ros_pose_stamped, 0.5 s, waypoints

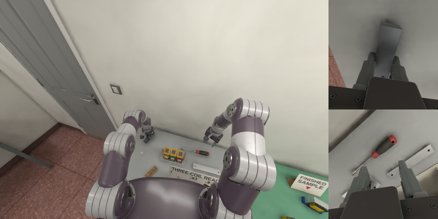R 428 -290 185, 0 0 -100, -65 -76 0, 55. L 529 175 31, 1 0 -100, -50 -87 0, 30. Base. Camera 27 6 905, 70 5 -72, 6 -100 0
right_pose: {position: {x: 0.4277, y: -0.2905, z: 0.1853}, orientation: {x: -0.937, y: 0.349, z: 0.002, w: 0.000}}
right_gripper: {position: 0.0553}
left_pose: {position: {x: 0.5293, y: 0.1748, z: 0.0314}, orientation: {x: 0.967, y: -0.256, z: 0.003, w: 0.000}}
left_gripper: {position: 0.0297}
base: {forward: 0.0000, left: 0.0000, turn_left: 0.000}

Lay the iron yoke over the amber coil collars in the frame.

right_pose: {position: {x: 0.4269, y: -0.2909, z: 0.1855}, orientation: {x: -0.937, y: 0.350, z: 0.002, w: 0.000}}
left_pose: {position: {x: 0.5022, y: 0.0925, z: 0.1104}, orientation: {x: 0.856, y: -0.517, z: 0.001, w: -0.001}}
left_gripper: {position: 0.0195}
base: {forward: 0.0002, left: 0.0000, turn_left: 0.000}
